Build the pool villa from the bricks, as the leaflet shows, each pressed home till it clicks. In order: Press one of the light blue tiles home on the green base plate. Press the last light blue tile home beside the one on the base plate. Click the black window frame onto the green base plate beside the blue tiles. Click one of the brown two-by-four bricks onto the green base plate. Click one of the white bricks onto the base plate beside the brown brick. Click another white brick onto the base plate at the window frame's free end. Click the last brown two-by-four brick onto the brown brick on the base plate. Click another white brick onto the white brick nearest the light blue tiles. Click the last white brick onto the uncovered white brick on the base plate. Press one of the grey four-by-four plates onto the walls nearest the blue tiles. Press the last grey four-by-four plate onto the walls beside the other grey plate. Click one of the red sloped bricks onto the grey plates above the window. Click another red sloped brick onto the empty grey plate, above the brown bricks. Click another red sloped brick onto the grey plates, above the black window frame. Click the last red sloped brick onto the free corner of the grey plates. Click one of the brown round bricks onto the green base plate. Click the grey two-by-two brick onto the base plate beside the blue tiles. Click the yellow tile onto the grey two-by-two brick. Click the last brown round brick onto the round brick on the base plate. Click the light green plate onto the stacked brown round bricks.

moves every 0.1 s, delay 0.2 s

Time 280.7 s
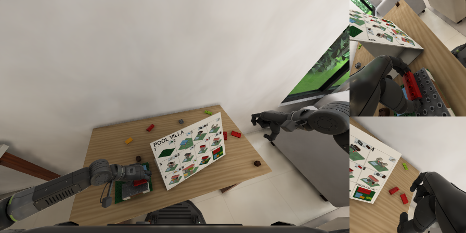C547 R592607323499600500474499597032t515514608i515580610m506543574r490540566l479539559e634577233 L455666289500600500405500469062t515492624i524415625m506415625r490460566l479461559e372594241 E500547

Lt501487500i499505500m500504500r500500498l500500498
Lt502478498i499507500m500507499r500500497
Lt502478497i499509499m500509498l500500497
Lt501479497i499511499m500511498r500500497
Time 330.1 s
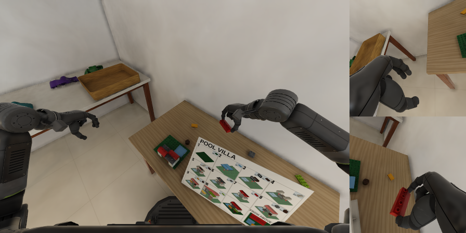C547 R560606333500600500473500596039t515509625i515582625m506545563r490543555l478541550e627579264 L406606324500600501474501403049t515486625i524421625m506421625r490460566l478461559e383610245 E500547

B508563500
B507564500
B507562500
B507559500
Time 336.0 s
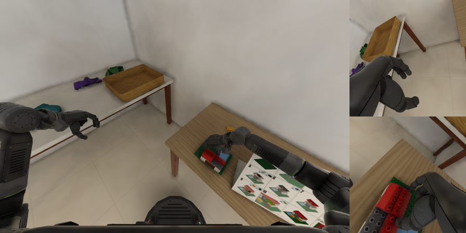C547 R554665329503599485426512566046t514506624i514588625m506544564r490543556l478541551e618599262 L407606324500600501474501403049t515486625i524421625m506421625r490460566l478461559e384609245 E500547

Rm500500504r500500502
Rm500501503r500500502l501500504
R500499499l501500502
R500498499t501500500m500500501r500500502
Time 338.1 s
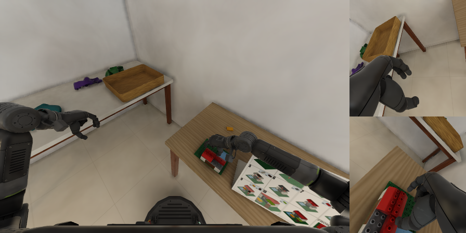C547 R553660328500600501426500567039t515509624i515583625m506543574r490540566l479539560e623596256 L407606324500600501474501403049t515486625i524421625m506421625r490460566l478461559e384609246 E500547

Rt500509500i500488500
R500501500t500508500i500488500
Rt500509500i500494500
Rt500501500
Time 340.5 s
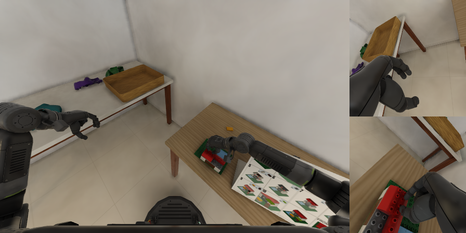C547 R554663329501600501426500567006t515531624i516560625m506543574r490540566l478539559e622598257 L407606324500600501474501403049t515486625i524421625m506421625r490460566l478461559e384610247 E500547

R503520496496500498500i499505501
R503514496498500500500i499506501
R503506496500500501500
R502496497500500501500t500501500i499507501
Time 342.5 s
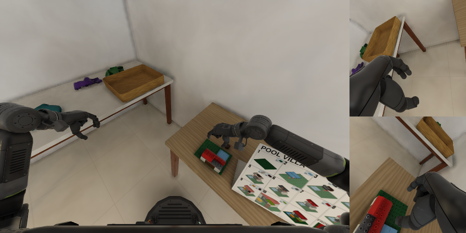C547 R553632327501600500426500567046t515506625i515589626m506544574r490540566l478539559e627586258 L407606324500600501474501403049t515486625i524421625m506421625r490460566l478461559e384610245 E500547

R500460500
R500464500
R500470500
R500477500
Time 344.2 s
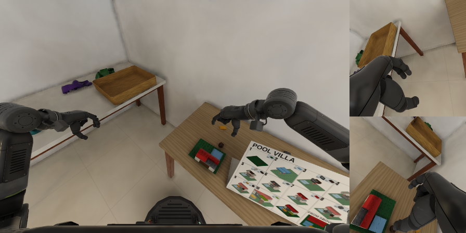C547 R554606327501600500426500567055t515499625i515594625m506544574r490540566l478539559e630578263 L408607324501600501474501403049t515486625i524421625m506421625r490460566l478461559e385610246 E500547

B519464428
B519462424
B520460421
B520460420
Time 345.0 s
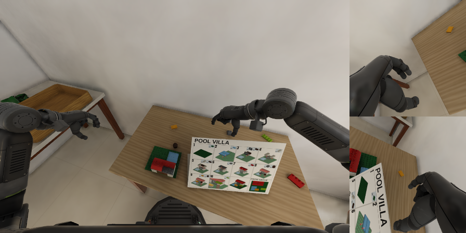C547 R554606327500600500426500567055t515499625i515594625m506544574r490540566l478539559e628578262 L407606324500600500474500403049t515486625i524421625m506421625r490460566l478461559e384610245 E500547

R499499498501500500500 B516471441
B513475449
B511480459
B508486470
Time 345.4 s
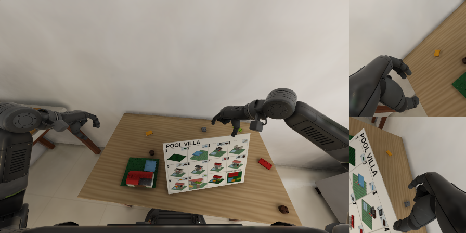C548 R553607327500600500426500567055t515499625i515594625m506544574r490540566l478539559e628578262 L407606323500600500474500403049t515486625i524421625m506421625r490460566l478461559e383609245 E500547

B505492482
hold
hold
hold
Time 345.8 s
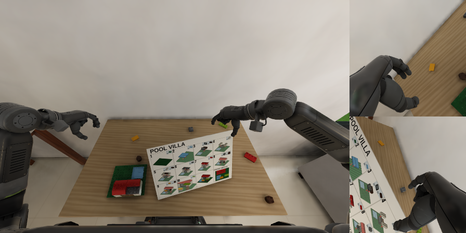C548 R553607327500600501426500567055t515499625i515594625m506544574r490540566l478539559e628578262 L407606323500600500474500403049t515486625i524421625m506421625r490460566l478461559e383609245 E500547

hold
hold
R503500501
R512497500
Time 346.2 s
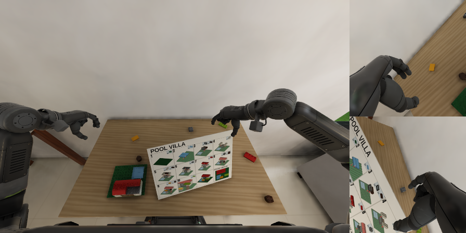C547 R554606327500600501426500567055t515499625i515594625m506544574r490540566l478539559e629578262 L407606324500600501474501403049t515486625i524421625m506421625r490460566l478461559e384610246 E500547

R523495499
R538495499500499500500
R550498498
R557499499500499500500
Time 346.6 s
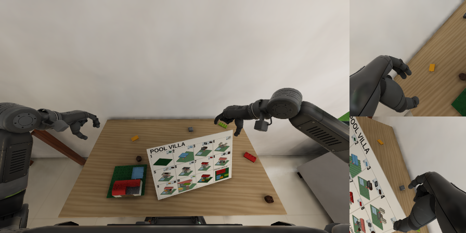C547 R558605327500600501426500567055t515499625i515594625m506544574r490540566l478539559e631575259 L407606324500600500474501403049t515486625i524421625m506421625r490460566l478461559e384610245 E500547

R557500499500499500500
R557501499500499500500
R554503499500499500500
R552509499499498500500
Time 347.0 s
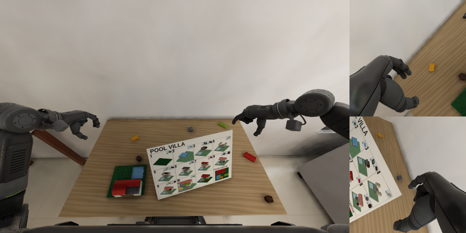C547 R580605327500600501425500566055t515499625i515594625m506544574r490540566l478539559e636563245 L407606324500600501474501403049t515486625i524421625m506421625r490460566l478461559e384610246 E500547

R548516500
R543525500
R536531500
R529536499
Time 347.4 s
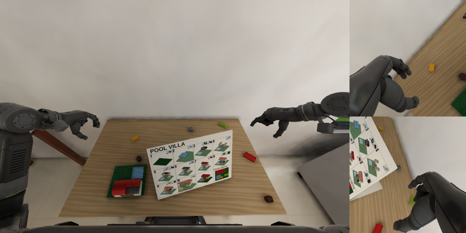C547 R602609326499600500424499565055t515499625i515594625m506544574r490540566l478539559e637555238 L407606324500600501474501403049t515486625i524421625m506421625r490460566l478461559e384610246 E500547

R522539500500499500500
R515541500
R510541500
R506541500500500499500
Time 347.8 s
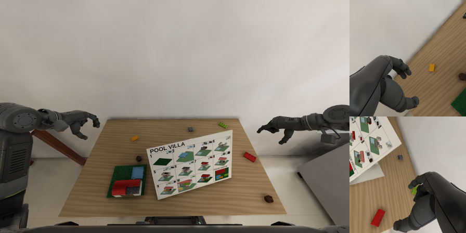C547 R615624326499600500423499564055t515499625i515594625m506544574r490540566l478539559e637557239 L407606324500600501474501403049t515486625i524421625m506421625r490460566l478461559e384610246 E500547

R503541501
R501540501
R500540500
R500540500
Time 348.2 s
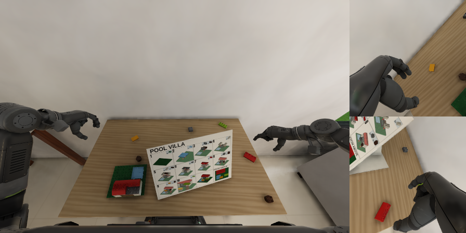C547 R619641326499600500423500564055t515499625i515594625m506544574r490540566l478539559e636566242 L407606324500600501474501403049t515486625i524421625m506421625r490460566l478461559e384610245 E500547

R500540500e493523508
R499536500e493520509
R499529501
R499522500
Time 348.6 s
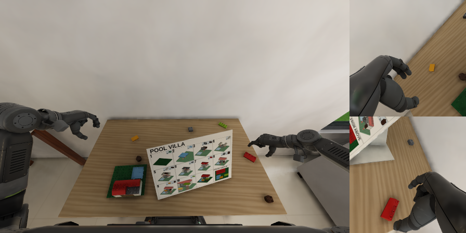C547 R619659326500600500423500564055t515499625i515594625m506544574r490540566l478539559e633576245 L407606324500600501474501403049t515486625i524421625m506421625r490460566l478461559e384610245 E500547

R499515500
R500508500
R500502500
hold
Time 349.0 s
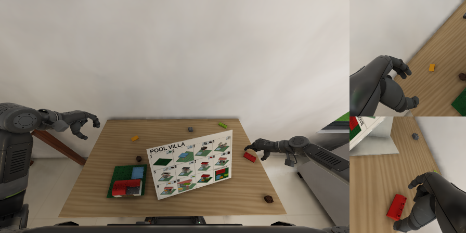C547 R619669326500600500423500564055t515499625i515594625m506544574r490540566l478539559e631583247 L407607324500600501474501403049t515486625i524421625m506421625r490460566l478461559e384610245 E500547

hold
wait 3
R499498501
hold
hold
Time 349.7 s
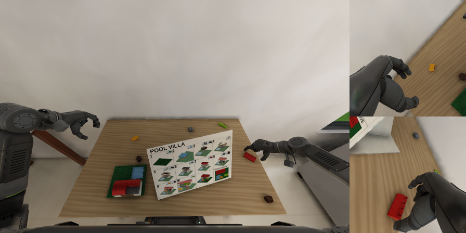C547 R619670326500600500423500564055t515499625i515594625m506544574r490540566l478539559e631583247 L407607324500600501474501403049t515486625i524421625m506421625r490460566l478461559e384610245 E500547

hold
R498509500
R497519499
R497521499
R498516500
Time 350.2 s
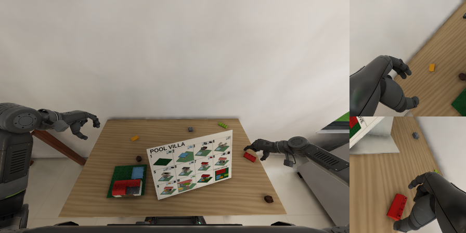C547 R619671326500600500423500564055t515499625i515594625m506544574r490540566l478539559e630584248 L407607324500600501474501403049t515486625i524421625m506421625r490460566l478461559e384610245 E500547

R499511500
R500508500
R500504500
R499501500500499500500
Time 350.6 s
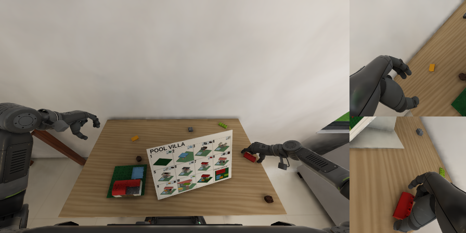C547 R618679326500600500423500564055t515499625i515594625m506544574r490540566l478539559e628589249 L407607324500600501474501403049t515486625i524421625m506421625r490460566l478461559e384610245 E500547

hold
hold
Rt500502500i500496501
Rt500504500i500493501
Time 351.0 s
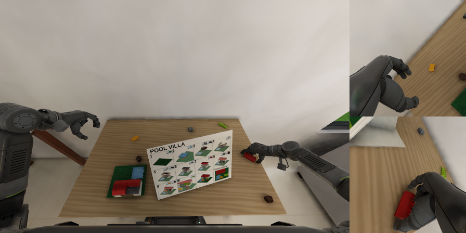C547 R618680326500600500423500563055t515499625i515594625m506544574r490540566l478539559e627590250 L407607324500600501474501403049t515486625i524421625m506421625r490460566l478461559e384610245 E500547

Ri500494500
Rt500503500
Rt500503500i500497500
Rt500503500i500495500
Rt500503500
Rt500503500i500496500
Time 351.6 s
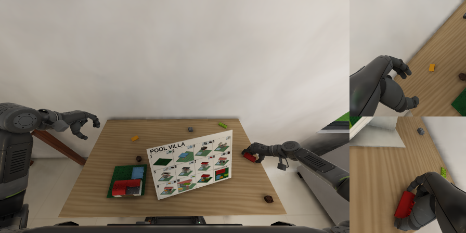C547 R618680326500600500423500563046t515504625i515586626m506544574r490540566l478539559e627590250 L407607324500600501474501403049t515486625i524421625m506421625r490460566l478461559e384610245 E500547

Rt500503500i500495500
Rt500499500i500499500
Rt500506500i500494500m500500499
Rt501514500i501487499m500500497r500500497l501501498
Rt501520499i501482498
Rm500500497r500500497l501501497
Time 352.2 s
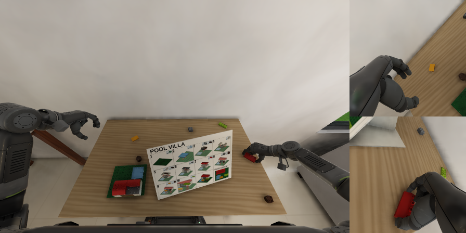C547 R618680326500600500423500563041t515506625i515581626m506544574r490540566l478539559e627590250 L407607324500600501474501403049t515486625i524421625m506421625r490460566l478461559e384610245 E500547

Rt501520498i502481497m500500497r500500497
Rm500500497l500500498
Rm500500497r500500497l500500498
R500497500m500500497r500500497l500500498
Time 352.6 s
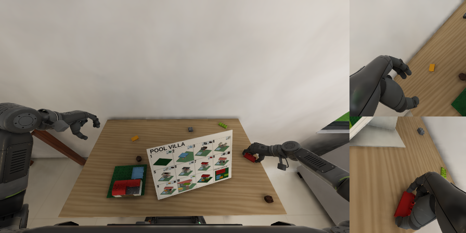C547 R618680326500600500423500563039t515508625i515581626m506544570r490540562l479540556e627590250 L407607324500600501474501403049t515486625i524421625m506421625r490460566l478461559e384610245 E500547

R500485500
R500472500m500500497r500501497l500501498
R500465500
R499467500
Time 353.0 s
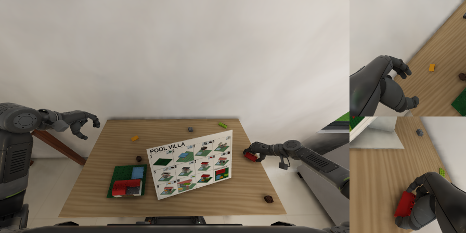C547 R618676326500600500423500563039t515508625i516581626m506544566r490540559l479540554e628589249 L407607324500600501474501403049t515486625i524421625m506421625r490460566l478461559e384610245 E500547

R499478500m500501498r500501499l500501498
hold
hold
Rr499501499
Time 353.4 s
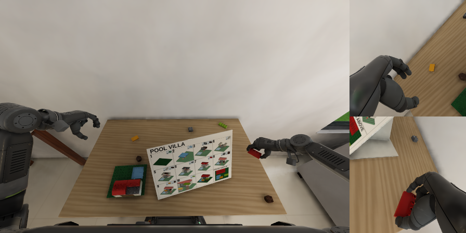C547 R618665326500600500423500563040t515508625i516581626m506544564r490542557l478541552e632581246 L407607324500600501474501403049t515486625i524421625m506421625r490460566l478461559e384610245 E500547

hold
hold
B497504500
B489513501
B480524503
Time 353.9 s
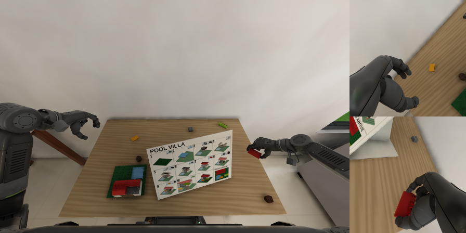C547 R618665326500600500423500563040t515508625i516581626m506545563r490543556l478542551e632581246 L407607324500600501474501403049t515486625i524421625m506421625r490460566l478461559e384610245 E500547

B475530504
B477528503
B485518502
hold
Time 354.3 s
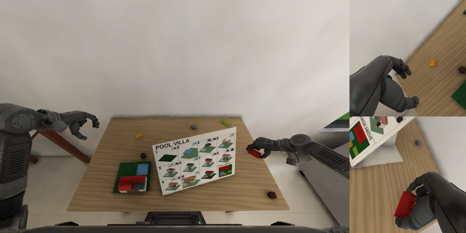C548 R616666325499600500423500563040t515508625i516581626m506545563r490543556l478542551e631580245 L406606323500600500474500403049t515486625i524421625m506421625r490460566l478461559e382610244 E500547

hold
R506505506
hold
hold
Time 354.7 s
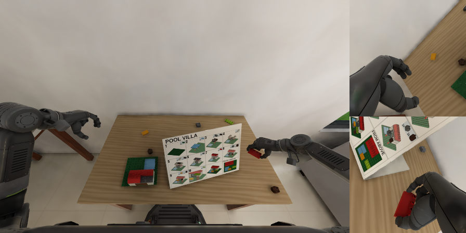C547 R619665327500600500423500563040t515508625i516581626m506545563r490543556l478542551e633581248 L408607325501600501474501403050t515486625i524421625m506421625r490460566l478461559e385610247 E500547

hold
hold
hold
hold
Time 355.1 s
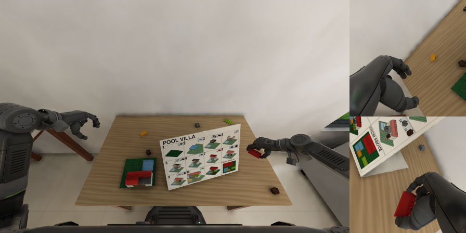C547 R618665326500600500423500563040t515508625i516581626m506545563r490543556l478542551e632581246 L407607324500600501474501403050t515486625i524421625m506421625r490460566l478461559e384610245 E500547

hold
R500489500
R499477500
R500464500
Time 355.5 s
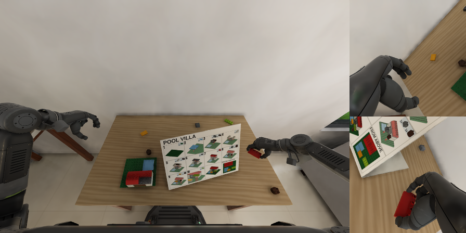C547 R618665326500600500423500563040t515508625i516581626m506545563r490543556l478542551e632581246 L407607324500600501474501403050t515486625i524421625m506421625r490460566l478461559e384610245 E500547

R500457499
R504453495
R507454488500499500500
R513461477500497500500
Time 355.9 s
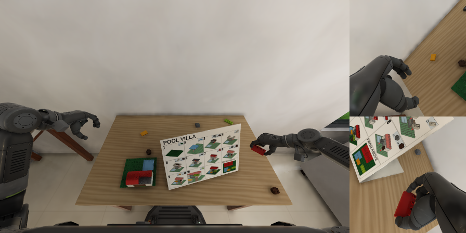C547 R618652326500600500423500563040t515508625i516581626m506545563r490543556l478542551e635572243 L407607324500600501474501403050t515486625i524421625m506421625r490460566l478461559e384610245 E500547

R519469468500496500500
R525482460499496501500
R527491454499495501500
R523497450500494500500e496468483
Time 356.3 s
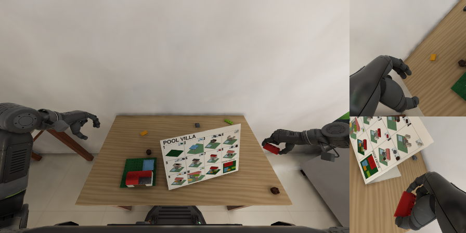C547 R623636317500600501421500561040t515508625i516581626m506545563r490543556l478542551e637554236 L407607324500600501474501403050t515486625i524421625m506421625r490460566l478461559e384610245 E500547

R514498450500492500500e496477480
R492499456500491501500e496485476
R470500464500491501500e495487476
R453500477500492501500e496491483
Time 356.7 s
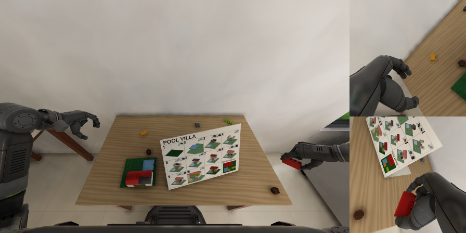C547 R633634297500600501416500554040t515508625i516581626m506545563r490543556l478542551e635539229 L407606324500600501474501403050t515486625i524421625m506421625r490460566l478461559e384610246 E500547

R446500490500493502500e498495493
R444499498500494502500e499496501
R443500501500494501500
R443499502500495501500t502519499i501481497
